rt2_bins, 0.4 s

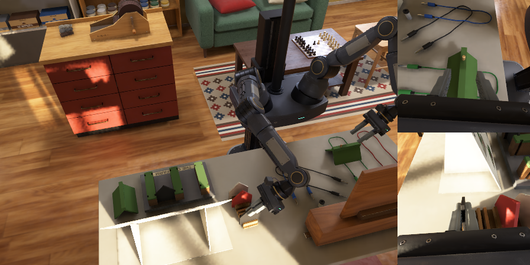R 665 -386 86, 4 -78 -62, -100 -6 0, 5. L 436 186 115, -1 -72 -69, -100 1 0, 46. Base. Camera 1259 -671 1148, -70 13 -70, 22 98 -4

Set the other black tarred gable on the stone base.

0 128 128 151 128 128 128 255 128 128 128 128 128 128 149 128 128 128
